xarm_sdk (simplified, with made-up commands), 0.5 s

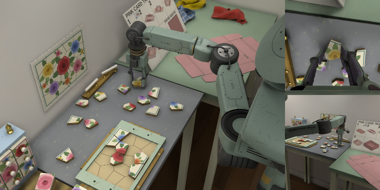R 744 -306 34, 0 0 -100, -99 -11 1, 48. Base. Camera 176 680 976, 36 -65 -67, -88 -48 -1
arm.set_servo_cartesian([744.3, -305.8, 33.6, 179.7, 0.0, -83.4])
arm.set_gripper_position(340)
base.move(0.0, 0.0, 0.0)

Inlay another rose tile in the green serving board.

arm.set_servo_cartesian([731.0, -258.6, 65.0, 179.8, 0.0, -53.3])
arm.set_gripper_position(299)
base.move(-0.1, 0.0, 0.0)
